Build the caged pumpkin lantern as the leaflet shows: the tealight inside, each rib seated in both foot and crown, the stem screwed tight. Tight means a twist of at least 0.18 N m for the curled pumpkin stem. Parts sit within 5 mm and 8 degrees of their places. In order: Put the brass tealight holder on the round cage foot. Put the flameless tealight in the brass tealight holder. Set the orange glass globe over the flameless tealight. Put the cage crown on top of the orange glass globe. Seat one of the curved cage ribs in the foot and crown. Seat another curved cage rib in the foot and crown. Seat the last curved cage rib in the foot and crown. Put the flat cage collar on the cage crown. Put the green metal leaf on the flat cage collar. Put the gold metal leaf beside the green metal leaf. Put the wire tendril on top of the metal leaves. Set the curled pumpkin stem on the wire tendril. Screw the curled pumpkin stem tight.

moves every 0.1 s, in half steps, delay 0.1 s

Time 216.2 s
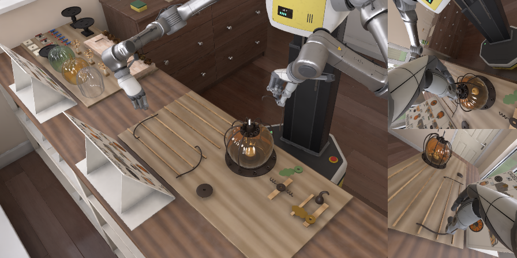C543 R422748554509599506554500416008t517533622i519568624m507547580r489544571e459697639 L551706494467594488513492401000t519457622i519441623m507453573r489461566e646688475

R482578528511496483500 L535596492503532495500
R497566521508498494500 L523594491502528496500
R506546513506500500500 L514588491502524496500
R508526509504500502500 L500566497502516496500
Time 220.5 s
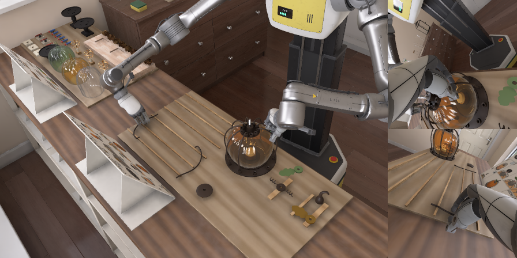C543 R421772561520597514556500417003t517537622i519564624m507547580r489544571e462698620 L546742494467594506483501401000t518458622i519440623m507453573r489461567e639704483

Rt501505500i501495500 L503498500t500501499i500499499
Rt501505500i501495500 L503494500i500499500
Rt501505500i500495500 L507482499t499505500i499495500
Rt500502500i500498500 L510466499t499509500i499491500m500500502r500498503
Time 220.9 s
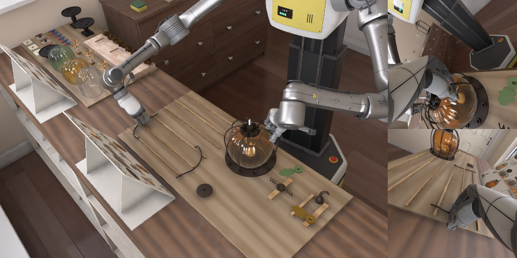C543 R421772561520597514556500417000t518542622i520559624m507547580r489544571e462698620 L546741494467594507483501401000t518459622i519438623m507453573r489460566e639704483

Rt500504498i500496497r500500499 L502444499499490498500t498512500i498489500m500501504r500498504
R504494502t500505497i501495496m500500497r500500497 L483426499499478496500t498512500i499489500m500500506r500497504
R504480502t500504498i501496497 L460422500499466493500t498512500i498489500m500500505r500498503
R504464499500500503500t500505498i501496498m500500496r500500497 L445424500499458493500i499493500m500499504
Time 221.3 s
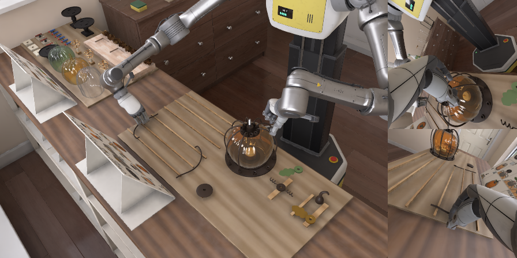C543 R421771561520597514556500417000t518543622i520557623m507547578r489544570e461698621 L544728493469595502495500400016t516472622i517426623m507454577r489458570e639699480

R508444488498502510500t500506498i501495498m500500497r500500497 L435428500499454493500
R518428475494504518500i501494498m500500497r500500497 L430432501499452496500
R531428456489506530500t500507498i501493497m500500497r500500497 L428436498499452496500
R539438438485510541500t500508497i501492496m500500497r500501497 L426438497499450496500
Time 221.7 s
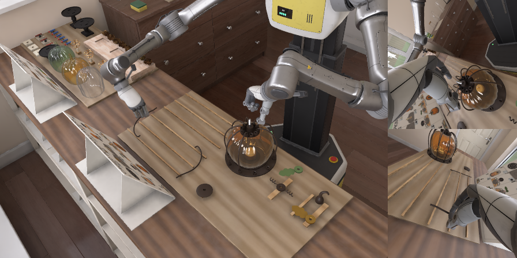C543 R422759557510599511554504416000t518543622i520557624m507547574r489544566e460699632 L529713492476597491530499404025t515478622i517420623m507453580r489457571e629693477

R546450427483512545500t500509496i501491495m500500497 L424442496499450496500
R550458423485512547500t501510496i502490495m500500497r500501498 L421444496499452496500
R555464422486512548500t501511496m500501497r500501498 L421446496499452496500
R559466421488512547500t501511495r500501498 L419448497499450496500e419472513
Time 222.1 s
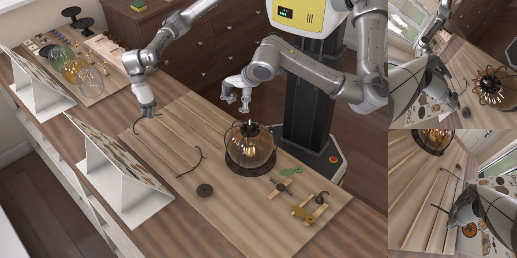C543 R431748541476597501544512411000t518543622i520557624m507548570r489545563e463704641 L513701491486598484562496422025t515478622i517420623m507453580r489457571e614686476

R565464422488512547500t501511495m500501498r500501498 L419452500502448496500
R567464425489512549500t501510496i501489494 L418458502502448496500
R570462428492512549500t501510496r500501499 L417462504502448496500
R570458431493514550500t501510496 L418466509503446495500
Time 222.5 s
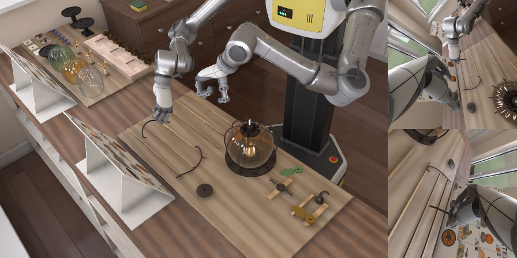C543 R443741524444583497530517406000t519544623i520557624m507549568r489546561e469712634 L495691490497599483587494451025t515478622i517420623m507453580r489457571e597679479

R568456438493514550500t501511495 L420470510506446495500
R567450443493512553500t501511495i502490494 L422476513507446496500
R566446452494512555500t501511495 L428488514506448498500
R563444457495512556500t501511495 L438500513506454498500
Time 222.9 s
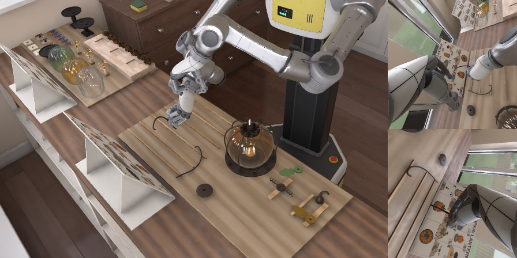C543 R456729512418557500514519403000t518544623i519557624m507549568r489547561e477718619 L477686493508599491599491489025t515478622i517420623m507453580r489457571e579670487

R557444465497510555500t501511495 L461514509503468500500
R551446470497508549500t501511495 L481524506501482502500
R539456478498508538500t501511495 L496518501500492503500
R525470487499506527500t501511495
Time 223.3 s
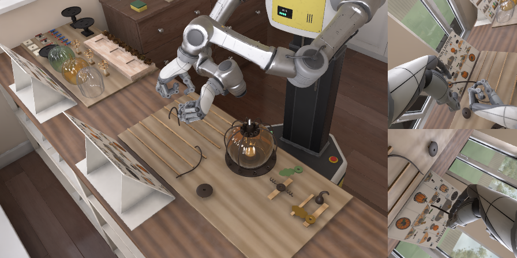C543 R466717505403524505499518402000t518544623i519557624m507549568r489547561e483718604 L469689494511599496599490510025t515478622i517420623m507453580r489457571e570669493

R513484497500502516500t501511495
Rt501511495 L503500503500500500500
Rt501511495
Rt501511495
